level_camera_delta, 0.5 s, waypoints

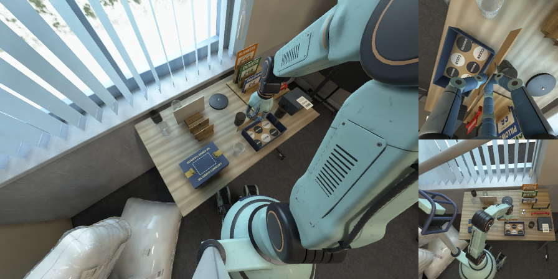R 207 549 369, 0 100 -1, -56 1 83, 0, tips 0 -9 146, 6 4 146, -6 4 145. Base. Camera 691, 0 91 42, 100 0 0

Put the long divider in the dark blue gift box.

R580515484500500500501t500513493i486490489m514490490
